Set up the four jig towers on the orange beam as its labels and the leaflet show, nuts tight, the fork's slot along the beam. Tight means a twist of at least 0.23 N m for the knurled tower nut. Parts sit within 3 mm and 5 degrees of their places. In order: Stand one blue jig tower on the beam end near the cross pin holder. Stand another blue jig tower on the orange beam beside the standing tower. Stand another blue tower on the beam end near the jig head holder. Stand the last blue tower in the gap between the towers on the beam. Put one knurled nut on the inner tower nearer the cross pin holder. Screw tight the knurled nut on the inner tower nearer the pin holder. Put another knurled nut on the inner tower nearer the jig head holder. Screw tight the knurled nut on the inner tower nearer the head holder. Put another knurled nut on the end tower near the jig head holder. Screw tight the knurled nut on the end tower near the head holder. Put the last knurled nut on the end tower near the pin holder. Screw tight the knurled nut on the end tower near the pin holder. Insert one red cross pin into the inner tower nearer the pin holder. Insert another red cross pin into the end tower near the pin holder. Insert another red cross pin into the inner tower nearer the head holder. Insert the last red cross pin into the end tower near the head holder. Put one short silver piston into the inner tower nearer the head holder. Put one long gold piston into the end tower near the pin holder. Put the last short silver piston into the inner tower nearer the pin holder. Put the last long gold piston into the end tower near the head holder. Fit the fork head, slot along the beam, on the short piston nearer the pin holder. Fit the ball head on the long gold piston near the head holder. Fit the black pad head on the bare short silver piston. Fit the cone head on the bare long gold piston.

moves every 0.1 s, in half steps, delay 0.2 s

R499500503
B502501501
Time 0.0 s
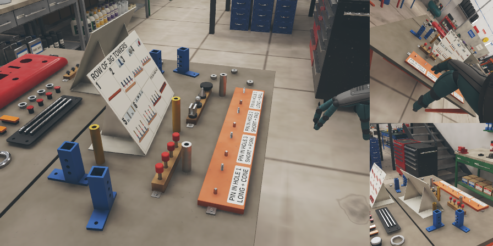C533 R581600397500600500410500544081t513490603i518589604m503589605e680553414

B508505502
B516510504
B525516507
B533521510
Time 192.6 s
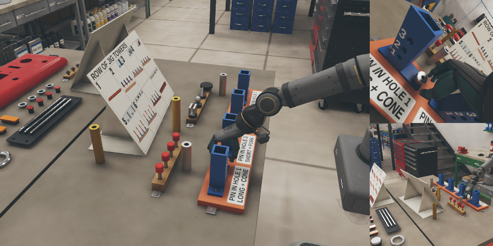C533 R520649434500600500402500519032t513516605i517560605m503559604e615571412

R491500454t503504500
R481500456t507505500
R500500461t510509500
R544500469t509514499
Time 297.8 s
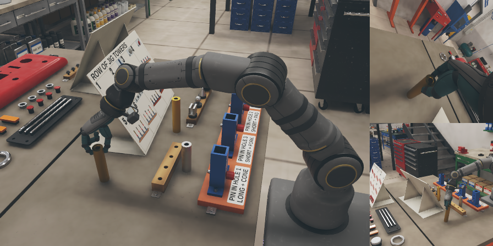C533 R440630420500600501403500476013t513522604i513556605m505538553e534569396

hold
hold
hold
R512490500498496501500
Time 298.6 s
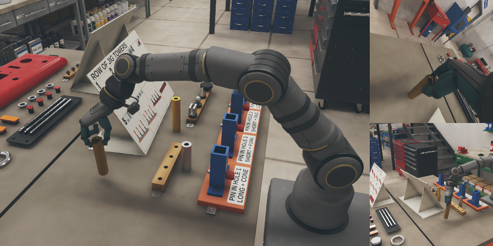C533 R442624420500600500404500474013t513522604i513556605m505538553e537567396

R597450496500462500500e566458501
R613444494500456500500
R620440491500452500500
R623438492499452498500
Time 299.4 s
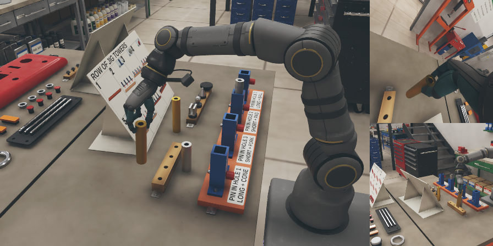C533 R474609417499600500424499435013t513522604i513556605m505538553e561555397

R623438492499450498500
R621440493499452498500
R617442494499454498500t501521493
R608452494499458498500
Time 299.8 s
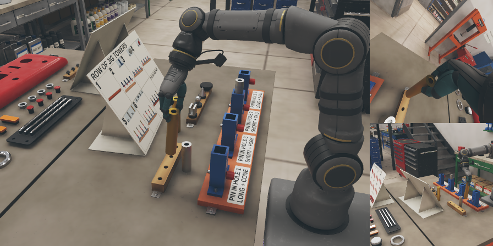C533 R494599416499600500445500417013t513522604i513556605m505538553e574553397

R595466495499464498500
R575486497499472498500
R555502498501480497500
R535510500501486497500
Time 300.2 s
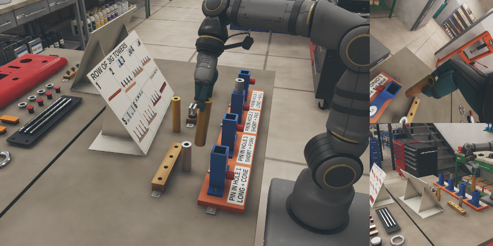C533 R512593414499600500465499406013t513522604i513556605m505538553e584553396

R519510500
hold
R503500501
R500498500
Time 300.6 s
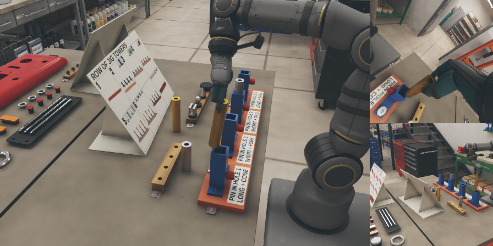C533 R517595414499600500472500404013t513522604i513556605m505538553e586553396

hold
hold
hold
hold
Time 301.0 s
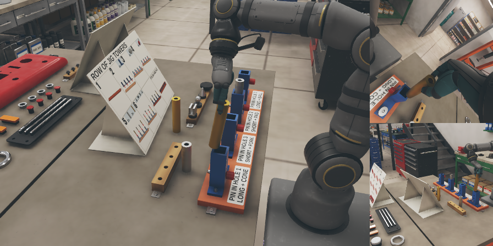C533 R518595414500600500473500404013t513522604i513556605m505538553e586553396

hold
R498496501
hold
hold
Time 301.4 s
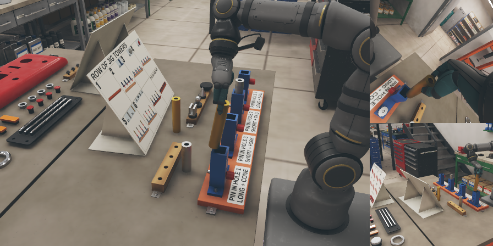C533 R518595414500600500473500404013t513522604i513556605m505538553e586553396

R503500501
R509502499
R513504499
R515504498
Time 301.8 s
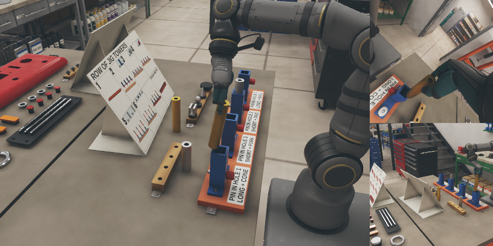C533 R518595414500600500473500404013t513522604i513556605m505538553e587553396

R515504498
R514502496
R511500498
hold
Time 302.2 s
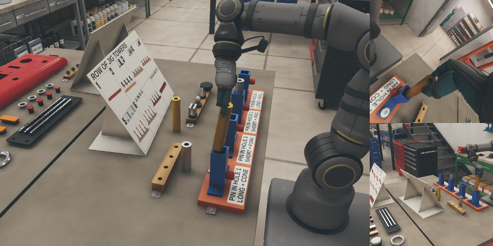C533 R520597413500600500473500404013t513522604i513556605m505538553e589553396

hold
hold
hold
hold
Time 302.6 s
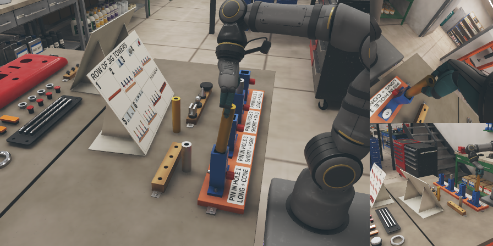C533 R521597413500600500473500404013t513522604i513556605m505538553e590553396

hold
hold
hold
hold
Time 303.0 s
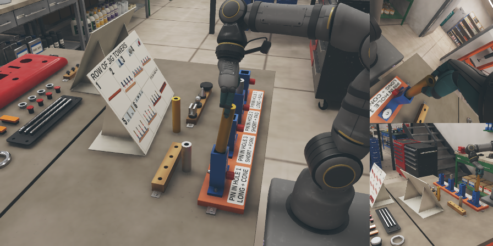C533 R521597413500600500473500404013t513522604i513556605m505538553e590553396

hold
hold
hold
hold
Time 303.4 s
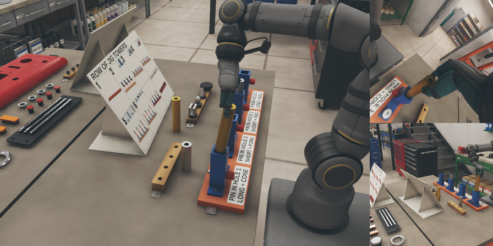C533 R521597413500600500473500404013t513522604i513556605m505538553e590553396

hold
hold
hold
hold
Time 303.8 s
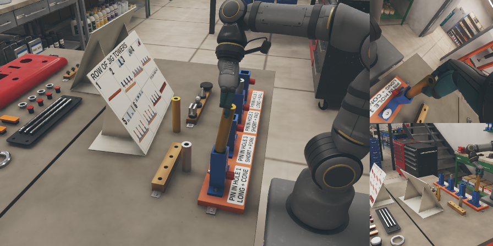C533 R521597413500600500473500404013t513522604i513556605m505538553e590553396

R501496502
hold
hold
hold
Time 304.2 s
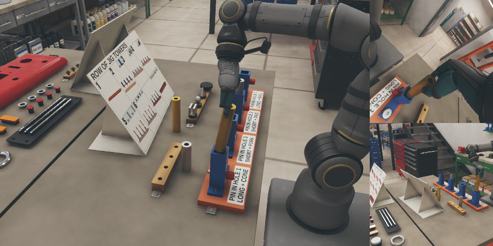C533 R521597413500600500473500404013t513522604i513556605m505538553e590553396

R501500502
R501506502
R501514502
R498516501
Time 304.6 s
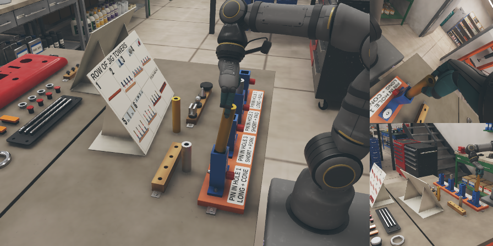C533 R522597413500600500473500404013t513522604i513556605m505538553e591554396

R498512501
hold
hold
hold
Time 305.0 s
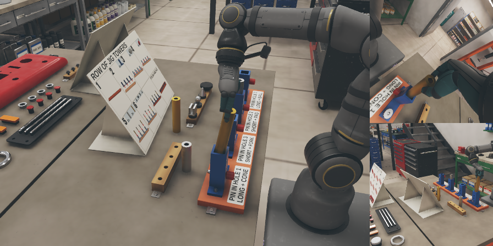C533 R522600413500600500473500404013t513522604i513556605m505538553e590554396

hold
R492522502
R482550506
R477572509
R477582509
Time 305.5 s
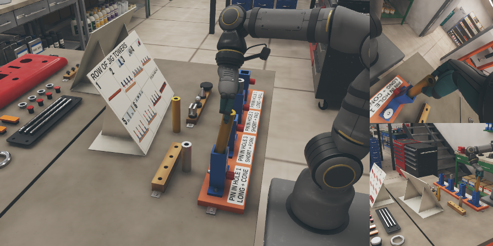C533 R521603413499600500473500404012t512522604i513556605m505538553e589553396

R483568507
R490542503
R497520502
hold
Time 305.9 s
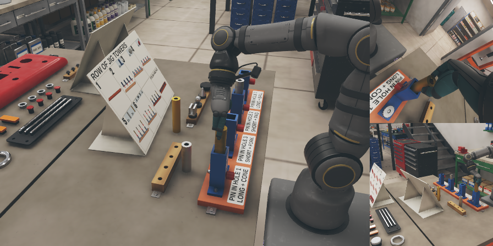C533 R518615414500600500473500404013t513522604i513556605m505538553e584553396

hold
hold
R498500501t500511497i501490498
R498498501t500499500i500499500
Ri500501500
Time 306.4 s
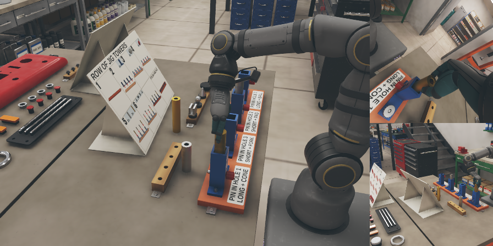C533 R518616414500600500473500404013t513522604i513556605m505538553e584553397

Rt500498500i500501500
Rt500499500i500502500
R498496501t500498500i500502500
R496480505500502500500t500491500i500509500m500499503
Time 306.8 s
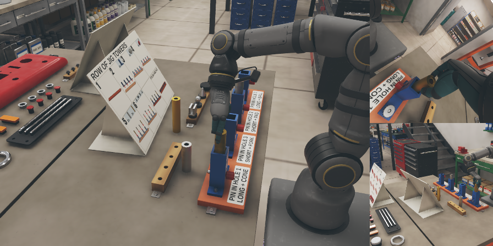C533 R518616414500600500473500404016t513520604i513559605m505538553e584553396

R490464511500508500500t500486500i500514500m500499506
R478464522500518500500t500488500i500511500m500498506
R467478534500530500500t500493500m500500505
R457504542500540500500m500500504
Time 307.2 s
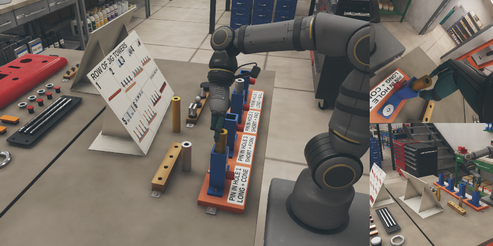C533 R516611416500600500469500405033t513508605i512571605m505536558e584553396

R455524545500546500500i500501500
R455540545500550500500
R455550545500552500500
R457556544500552500500
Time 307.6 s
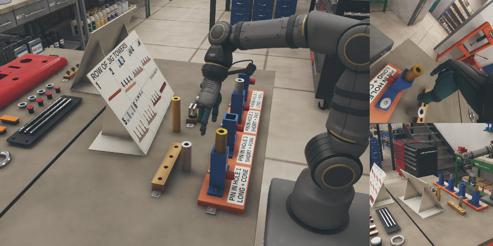C533 R509613422500600500447500415036t513506604i513572605m505536562e579553397

R455558543500552500500
R455560543501552502500
R457562542501550502500
R466560536501542502500
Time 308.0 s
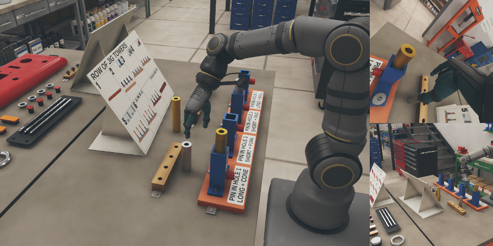C533 R502623429500600499425500434036t513506604i513573605m505536562e574553398

R476554526500530500500
R486538515500518500500
hold
hold
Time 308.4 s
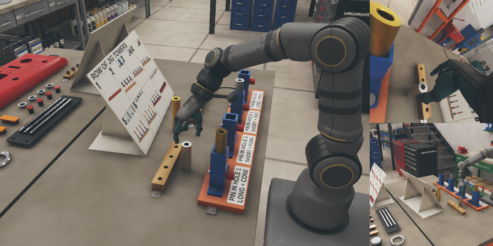C533 R498632434500600499413500450036t513506604i513573605m505536562e569553399

hold
hold
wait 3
R500518500t500505500i500495500
R501536502
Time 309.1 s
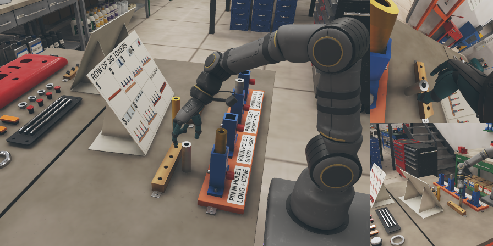C533 R497633435500600500413500452036t513506604i513573605m505536562e568554399

R499542503t500505500i500495500
R499532503t500504500i500495500
R498518501t500504500
Rt500504500i501495500
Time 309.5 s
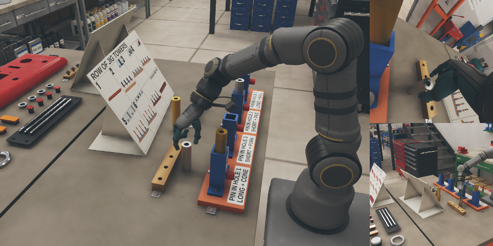C533 R497638435500600500413500451028t513511605i513567605m505536562e565554400

Rt500501500i500499500
Rt500504500i500496500
Rt499500500i500501500
hold
Rt500504500i500495500
Rt500510500i500488500
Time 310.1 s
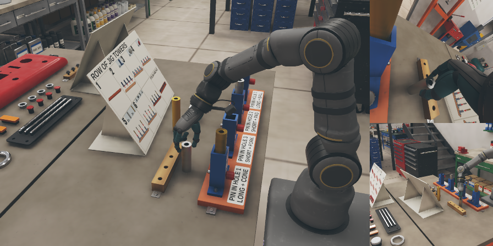C533 R497639435500600500413500452023t513514605i513563605m505536562e565554400

Rt500512500i500488500
Rt500510500i500494500
Rt501506498i501492497
Rt502514495i503484494m500500498
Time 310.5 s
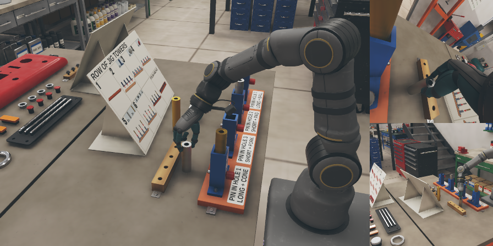C533 R497639435500600500413500452014t512521606i512557606m505536562e565554400

Rt502521492i504477491m500500497
Ri503479492
Rt502522493i503479492m500500497
Rm500500497
hold
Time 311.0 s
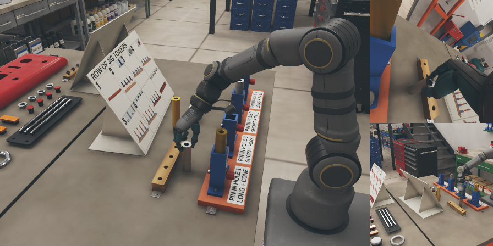C533 R497639435500600500413500451012t512521604i512555605m506536559e565554400

hold
R500494500t503521493m500500497
R500486500
R500472500
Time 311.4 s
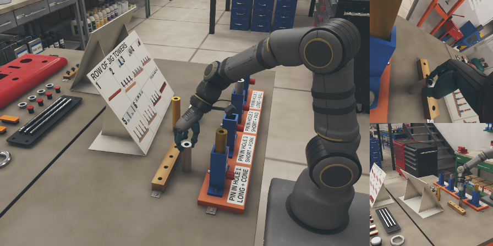C533 R497639435500600500413500452012t512521604i515555605m506536556e565554400

R501454502
R501454502i501478492m500501499
R501464502
R498480501
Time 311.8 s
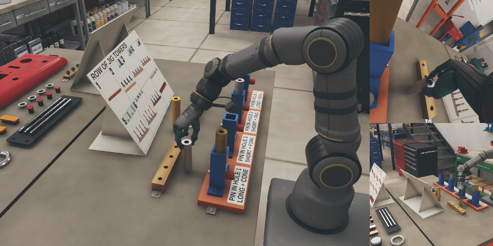C533 R497635435500600500413500452012t513521604i515555605m506536554e568554399

hold
hold
hold
R506490503500498500500
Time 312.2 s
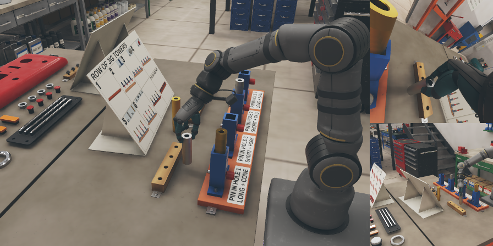C533 R497632435500600500413500452013t514521604i512555605m506537553e569553399

R512480509500496500500
R524462516500494500500
R534446522500490500500
R548426530500488500500
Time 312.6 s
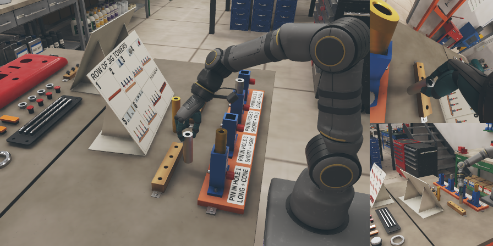C533 R499629436500600500413500450013t514521604i512555605m506537553e570553399

R558410535500484500500
R568398541498482501500
R574392547498480501500
R578396549498480501500
